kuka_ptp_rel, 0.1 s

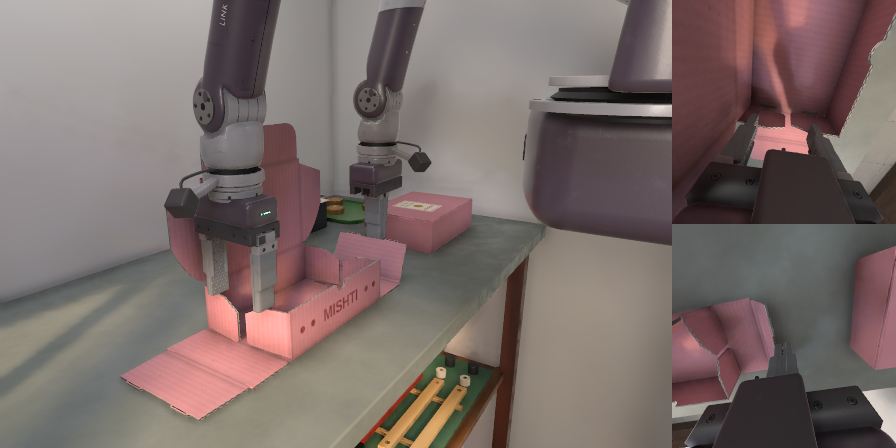R joints -2 50 17 97 -2 15 4, 448 -177 69, 1 -1 -100, 0 -100 1, 0. L joints -7 42 34 83 -1 20 -84, 458 141 72, 2 0 -100, -100 3 -2, 70. Torso joints 837. Base. Camera 43 534 318, 54 -79 -28, -83 -56 -1

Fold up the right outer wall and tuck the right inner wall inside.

R: PTP_REL {A1 -1.02, A2 -0.12, A3 0.04, A4 0.03, A5 0.00, A6 0.04, A7 1.02}
R: GRIP(5.4)
L: GRIP(72.0)
